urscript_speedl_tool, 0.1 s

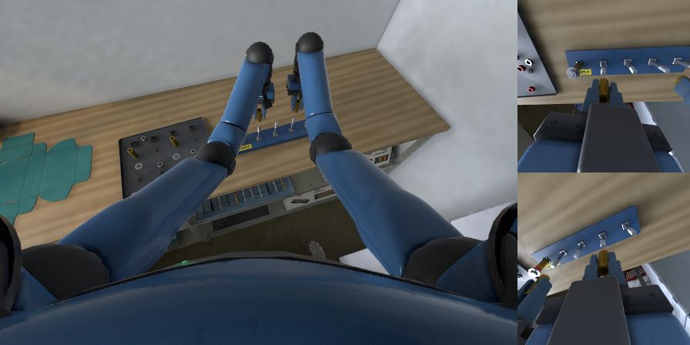R 146 585 601, 0 100 0, 100 0 8, 20. L 2 586 557, 0 100 0, 100 0 8, 20. Base. Camera 756, 0 88 47, 100 0 0

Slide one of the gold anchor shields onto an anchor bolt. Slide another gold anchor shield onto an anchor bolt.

speedl(in_tool([0.003, 0.003, 0.068, 0.00, 0.00, 0.00]), a=5) # right
rq_move(255) # right
speedl(in_tool([0.003, 0.003, 0.076, 0.00, 0.00, 0.00]), a=5) # left
rq_move(255) # left
set_base([0.000, 0.000, 0.00])
